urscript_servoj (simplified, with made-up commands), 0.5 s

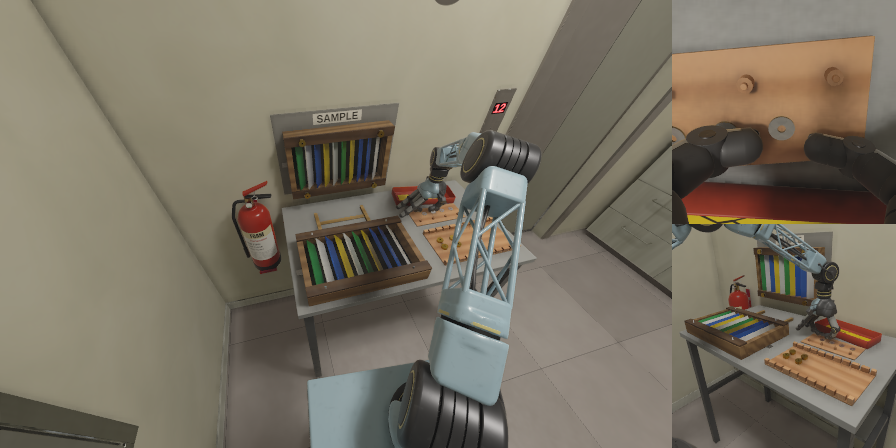R joints 32 58 14 67 -14 57 -105, 830 -356 20, 0 1 -100, 3 100 1, 30, tips 0 -28 158, 30 123 159, 0 25 160, -30 121 160. Torso joints 487. Base. Camera 21 191 796, 71 -10 -70, -15 -99 0
servoj([0.5621, 1.0060, 0.2414, 1.1674, -0.2370, 0.9973, -1.8381])
rq_move(206)
set_thumb([0.000, -0.028, 0.158])
set_index([0.030, 0.123, 0.159])
set_middle([0.000, 0.025, 0.160])
set_ring([-0.030, 0.121, 0.160])
set_torso([0.487])
set_base([0.000, 0.000, 0.0000])

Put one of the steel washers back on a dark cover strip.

servoj([0.5612, 1.0249, 0.2385, 1.1699, -0.2406, 0.9754, -1.8364])
rq_move(205)
set_thumb([0.000, -0.027, 0.158])
set_index([0.030, 0.125, 0.156])
set_ring([-0.030, 0.126, 0.156])
set_base([0.000, 0.000, -0.0002])
